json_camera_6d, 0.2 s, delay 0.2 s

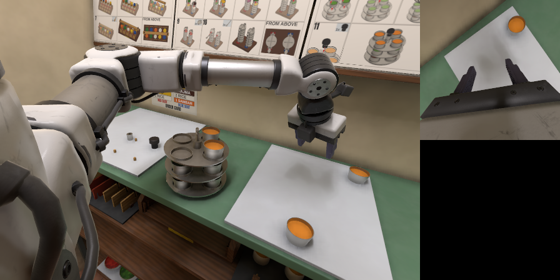R 277 18 528, 37 61 70, 62 40 -68, 66. Camera 364, 5 -88 -48
{"arm": {"position": [0.277, 0.018, 0.528], "rotation": [0.689, -0.687, 0.230, 0.621, 0.398, -0.675], "gripper": 0.066}}

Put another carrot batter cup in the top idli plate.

{"arm": {"position": [0.386, 0.047, 0.539], "rotation": [0.794, -0.602, 0.082, 0.420, 0.445, -0.791], "gripper": 0.066}}
